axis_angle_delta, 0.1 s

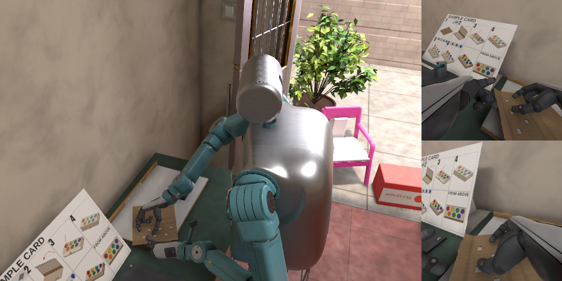R 472 45 24, -2 67 -74, 100 3 0, 26, tips 17 18 124, 16 74 125, 6 44 71. L 395 100 40, 51 -64 -57, -78 -63 0, 0, tips 52 -87 90, 16 -55 126, 6 -44 74. Base. Camera -14 894 1117, 22 -79 -58, -96 -28 1

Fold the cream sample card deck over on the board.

right position: 0.7 -0.1 -0.2; rotation: 0.00 0.00 -1.00 4.0; gripper: 1.1; thumb: -0.1 0.5 -0.1; index: 0.0 -0.1 0.0; middle: 0.0 0.0 -0.2
left position: 0.0 0.0 0.0; thumb: -2.2 4.3 -1.1; index: -0.4 0.5 -0.2; middle: 0.0 0.0 0.1
base: 0.0 0.0 0.0
